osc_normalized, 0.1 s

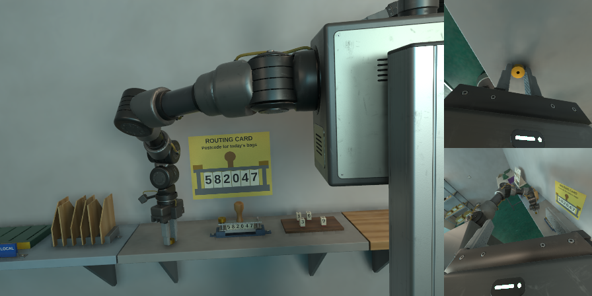R 320 37 589, 7 95 -29, 98 -13 -18, 110. L 438 598 16, 0 0 -100, 91 -41 0, 26. Base. Camera -656 280 451, 98 12 -13, 11 -99 -7

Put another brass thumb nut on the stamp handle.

[0.000, 0.000, 0.000, 0.000, 0.000, 0.000, -1.00, 0.000, -0.003, -0.001, 0.000, 0.000, 0.000, 0.71, 0.000, 0.000, 0.000]
